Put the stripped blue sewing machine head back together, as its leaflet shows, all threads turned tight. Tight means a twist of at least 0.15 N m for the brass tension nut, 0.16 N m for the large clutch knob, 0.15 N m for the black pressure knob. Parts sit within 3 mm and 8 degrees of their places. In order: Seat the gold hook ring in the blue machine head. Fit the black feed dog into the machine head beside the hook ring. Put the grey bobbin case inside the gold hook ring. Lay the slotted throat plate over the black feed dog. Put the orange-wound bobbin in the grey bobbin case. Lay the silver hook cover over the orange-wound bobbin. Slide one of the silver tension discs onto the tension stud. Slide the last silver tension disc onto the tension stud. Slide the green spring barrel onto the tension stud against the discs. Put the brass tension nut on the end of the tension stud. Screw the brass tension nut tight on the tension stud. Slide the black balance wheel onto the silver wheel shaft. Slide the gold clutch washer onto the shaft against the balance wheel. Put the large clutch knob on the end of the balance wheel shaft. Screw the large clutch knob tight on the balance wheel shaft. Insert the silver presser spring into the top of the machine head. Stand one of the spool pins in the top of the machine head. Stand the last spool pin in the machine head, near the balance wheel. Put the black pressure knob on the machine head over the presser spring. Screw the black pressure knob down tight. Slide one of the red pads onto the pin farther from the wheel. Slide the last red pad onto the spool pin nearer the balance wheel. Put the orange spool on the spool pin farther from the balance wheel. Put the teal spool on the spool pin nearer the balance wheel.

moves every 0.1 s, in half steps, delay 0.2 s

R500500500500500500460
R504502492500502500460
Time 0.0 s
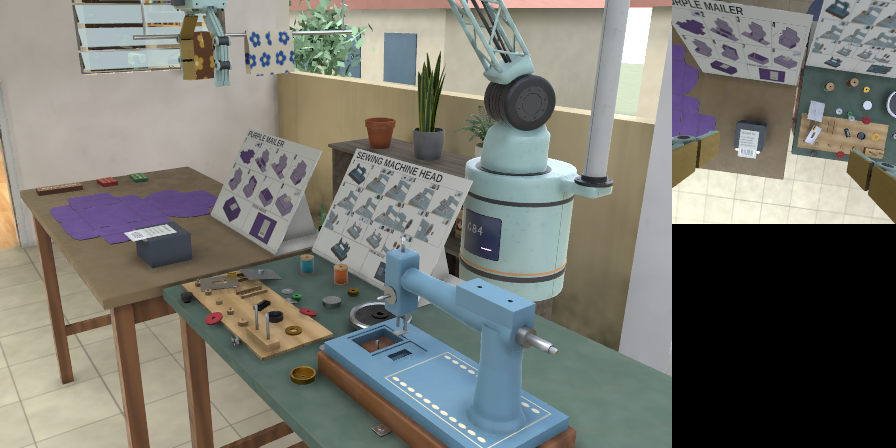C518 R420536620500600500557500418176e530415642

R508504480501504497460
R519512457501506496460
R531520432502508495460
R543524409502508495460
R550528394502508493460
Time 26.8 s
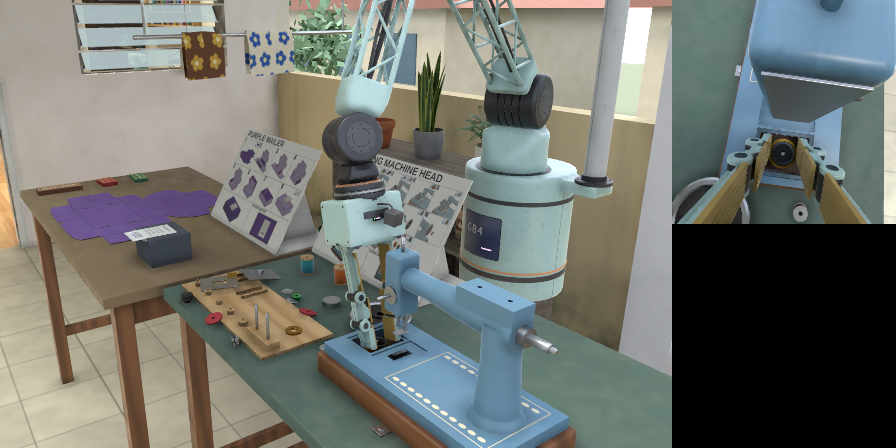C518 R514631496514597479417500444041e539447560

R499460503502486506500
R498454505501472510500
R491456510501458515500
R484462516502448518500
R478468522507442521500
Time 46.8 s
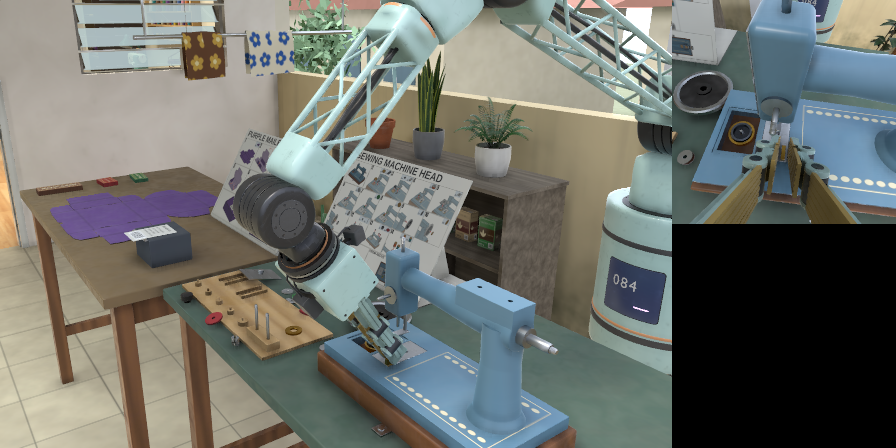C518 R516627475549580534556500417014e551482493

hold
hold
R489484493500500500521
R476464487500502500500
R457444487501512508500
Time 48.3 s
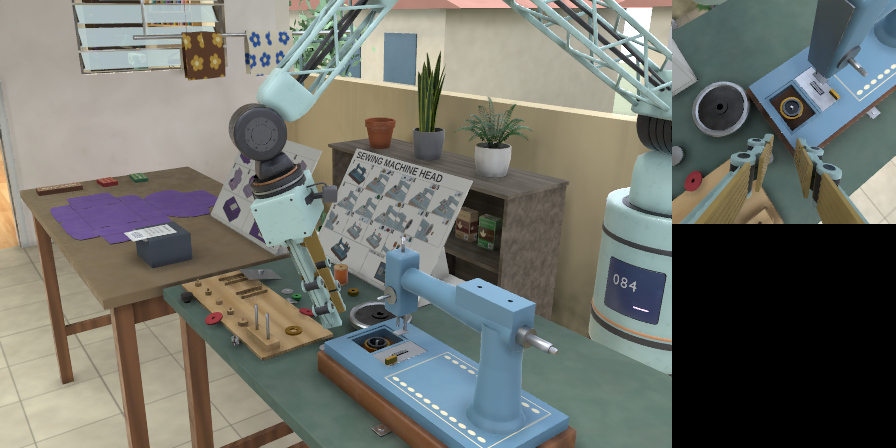C518 R492624502532595501478509403035e547463525

R502548523496540512500
R503538509496526508500
R501526504498516505500
R499512503499508503500
hold
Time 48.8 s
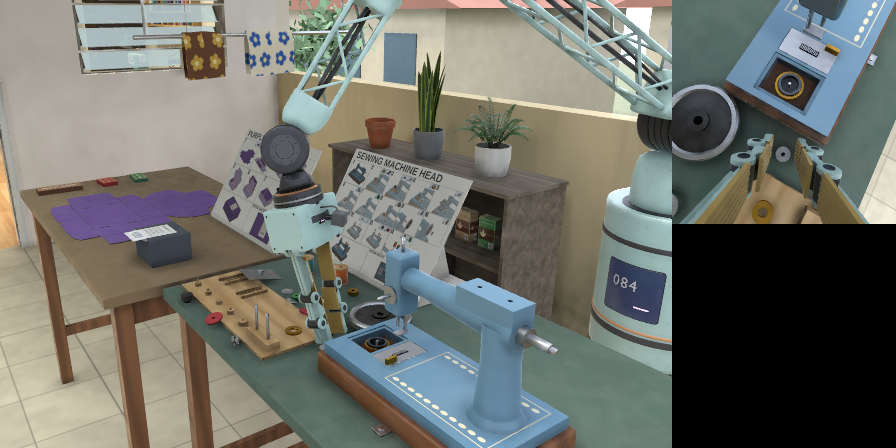C518 R492637510521597487443501418035e545462537

hold
hold
R499510498
R499522496
R499526496
R499520498
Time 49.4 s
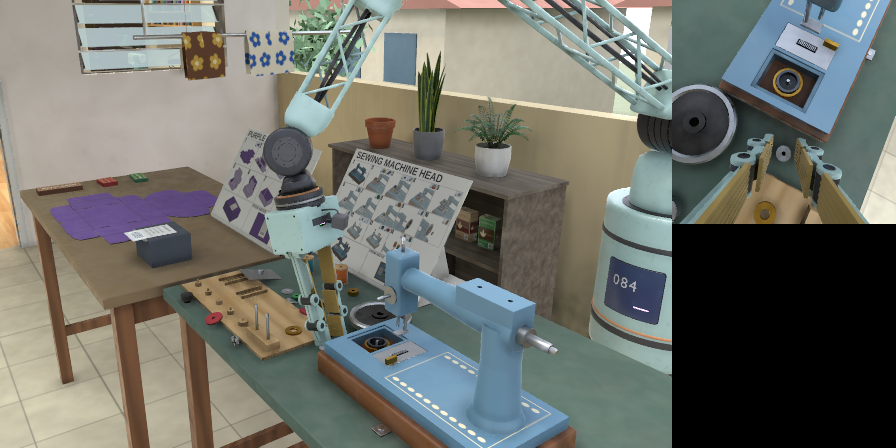C518 R492638510520597486441501419035e544462538

R500510500499500503500
hold
hold
R500500500
R500502500500500500484
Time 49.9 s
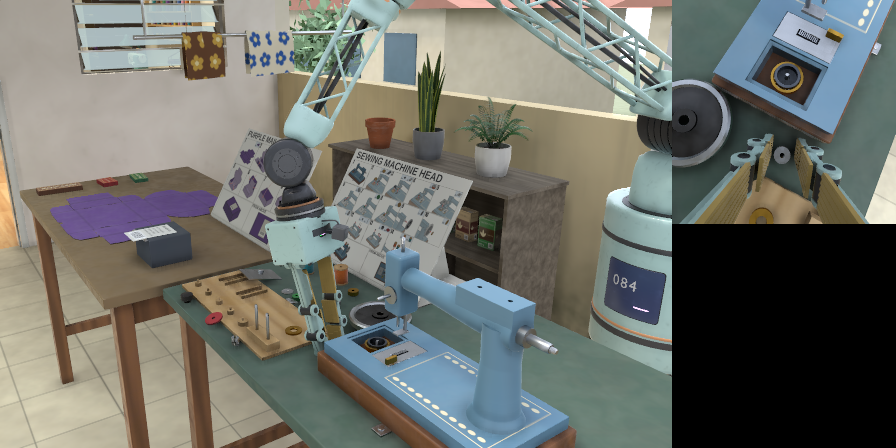C518 R491642509520597486442500419035e542465537

hold
R500500500
hold
hold
hold
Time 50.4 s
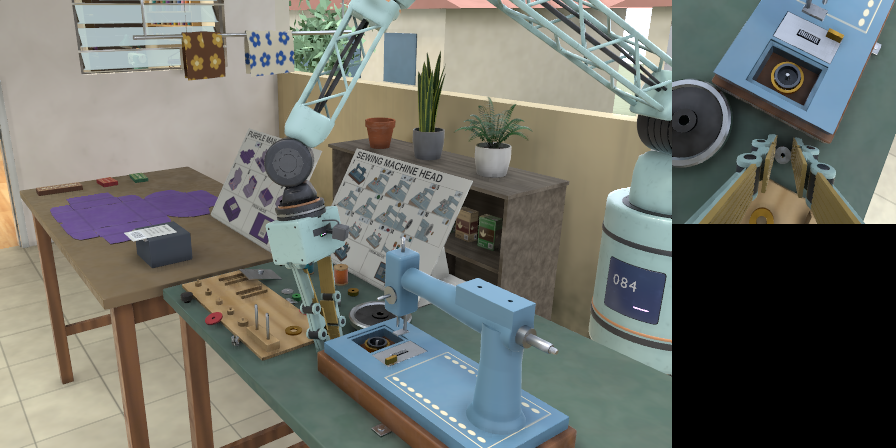C518 R491642509520597486442500419024e542465537

R500498500500500500494
R500488500
R500474500
R504448499500504500500
R511424494502506499500
R529408481502514499500
R550412468501522497500
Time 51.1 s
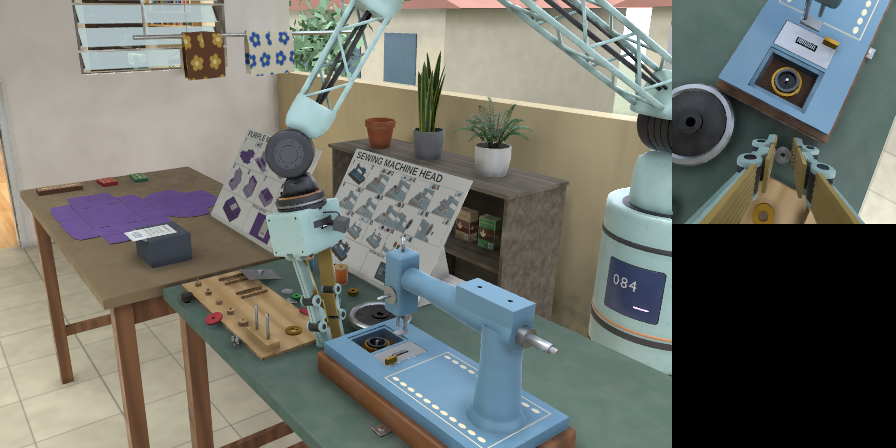C518 R492637509519597485441500420024e545461538

R571430454499526498500
R582454448499528496500
R577492452499528496500
R561524462498524494500
R535544477498516494500
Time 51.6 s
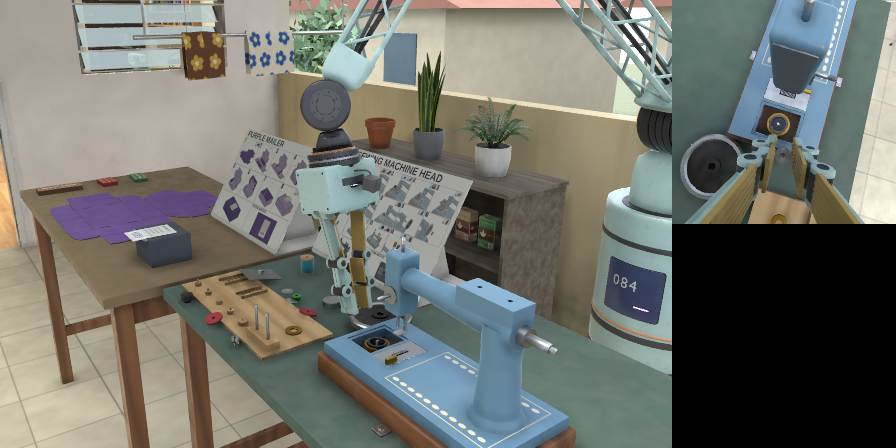C518 R506617500514597483426499433024e562441535

R513544489499508496500
R503536497497504499500
R500524500
R501512502
hold
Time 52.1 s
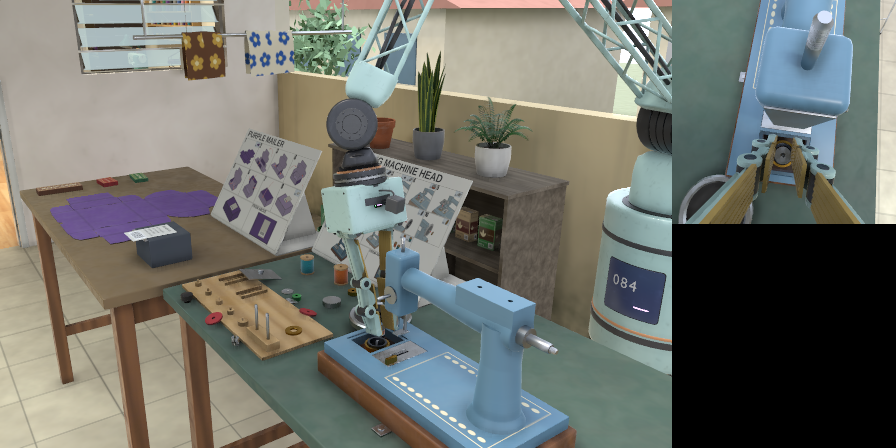C518 R515625495514597481418501443024e562443531

hold
hold
R500504500
R500508500503500501500
R499514498
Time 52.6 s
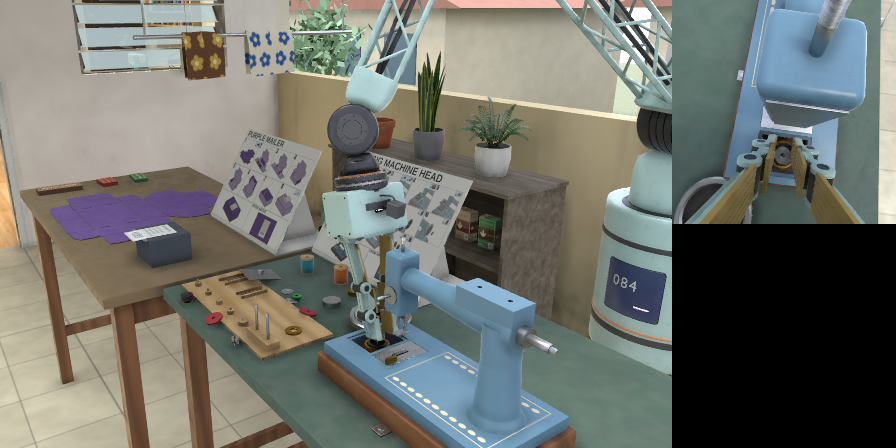C518 R515627495514597480417500444024e561444531

R499516498
hold
hold
hold
R500500500
